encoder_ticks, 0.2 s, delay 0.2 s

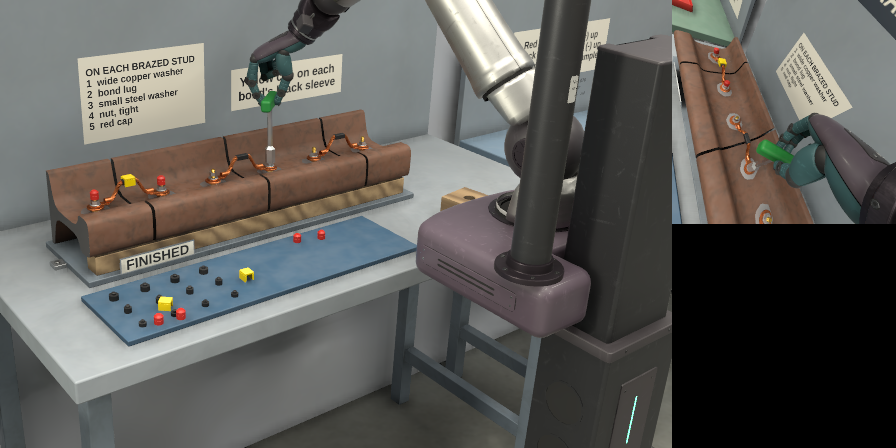R joints -14 43 -28 74 59 51 -76, 683 60 1040, 1 -1 -100, 76 65 0, 14, tips 14 33 124, 23 61 125, 6 62 125, -10 43 56, -22 42 51. Torso joints 706. Base. Camera -712 1003 1539, 71 -57 -41, -61 -79 4
1888,2532,1733,2892,2718,2633,1183,14,14,33,124,23,61,125,6,62,125,-10,43,56,-22,42,51,706,0,0,2048

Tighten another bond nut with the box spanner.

1794,2511,1659,2961,2697,2500,1391,0,19,63,110,21,46,119,5,48,118,-10,43,56,-21,42,51,706,0,0,2048
